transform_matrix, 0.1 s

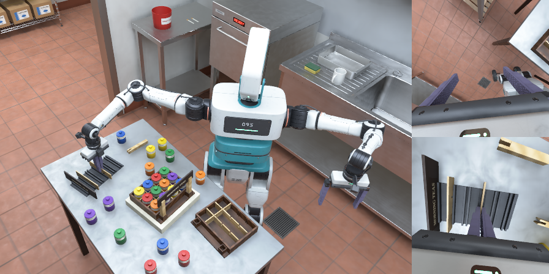R 187 -703 34, 0 0 -100, -86 50 0, 3. L 432 378 249, 0 0 -100, -1 -100 0, 128. Base. Camera 1325 -121 1406, -72 -4 -69, -9 100 4
right matrix: -0.505 -0.863 -0.003 0.187 -0.863 0.505 -0.001 -0.703 0.002 0.002 -1.000 0.034; gripper: 0.003
left matrix: 1.000 -0.008 0.001 0.432 -0.008 -1.000 -0.002 0.378 0.001 0.002 -1.000 0.249; gripper: 0.128
base: 0.000 0.000 0.000

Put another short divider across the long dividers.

right matrix: -0.505 -0.863 -0.002 0.187 -0.863 0.505 -0.002 -0.703 0.002 0.001 -1.000 0.042; gripper: 0.000
